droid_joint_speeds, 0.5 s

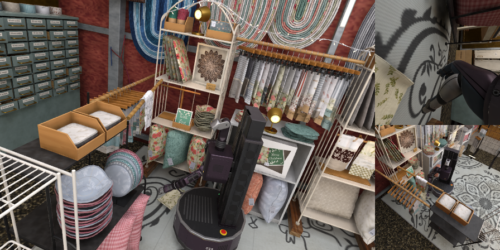R joints -11 31 -31 87 -37 -28 22, 378 -237 131, 38 -51 -77, 79 61 -2, 79, tips 12 -7 104, 18 84 106, 3 85 105, -11 86 102, -23 83 89. Torso joints 187. Camera 292 1326 1511, -1 -91 -42, -99 -6 16

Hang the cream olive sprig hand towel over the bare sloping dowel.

[0.00, 0.00, -0.01, 0.00, 0.00, -0.01, 0.01, 0.03, 0.000, 0.000, 0.000, 0.000, 0.000, 0.000, 0.000, 0.000, 0.000, 0.000, 0.000, 0.000, 0.000, 0.000, 0.000, -0.030]
